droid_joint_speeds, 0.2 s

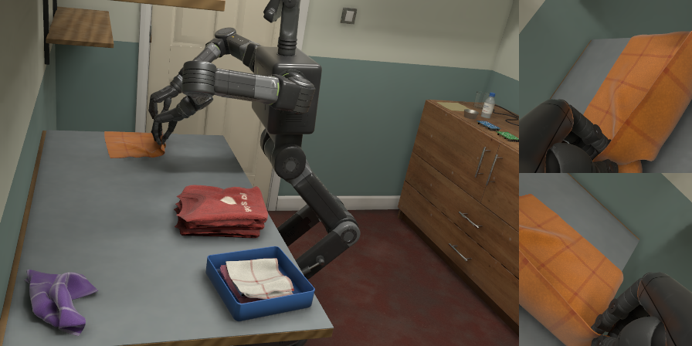R joints 104 77 -123 131 37 -45 66, 413 -270 60, 10 4 -99, 97 21 11, 0, tips 15 42 125, 23 51 126, 3 49 126, -12 47 121, -28 49 109. L joints 102 13 -116 119 40 -70 98, 412 -40 60, 13 5 -99, -91 40 -10, 0, tips 14 -45 124, 23 -54 127, 4 -52 126, -12 -47 121, -27 -49 109. Torso joints 274. Base. Camera 583 1817 784, -26 -88 -40, -97 23 13

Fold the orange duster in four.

[0.23, -0.18, 0.14, -0.26, 0.61, 0.00, -0.38, 1.00, 0.000, 0.000, 0.000, 0.000, 0.000, 0.000, 0.000, 0.000, 0.000, 0.000, 0.000, 0.000, 0.000, 0.000, 0.000, 0.22, 0.01, 0.08, -0.23, 0.31, 0.13, -0.38, 1.00, 0.000, 0.000, 0.000, 0.000, 0.000, 0.000, 0.000, 0.000, 0.000, 0.000, 0.000, 0.000, 0.000, 0.000, 0.000, 0.000, 0.000, 0.000, 0.00]
